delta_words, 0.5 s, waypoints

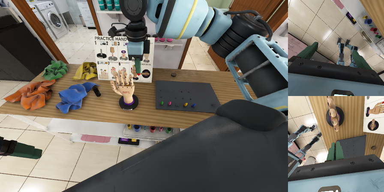R -24 248 346, 1 100 -1, 6 1 100, 3. L -329 281 14, 0 100 0, 91 0 41, 110. Base. Head -24 51. Camera 1313, 0 78 63, 100 0 0

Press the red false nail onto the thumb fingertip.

R left 129 up 50 away 10 ccw 1 close 2 L right 0 tipaway 0 B500500500
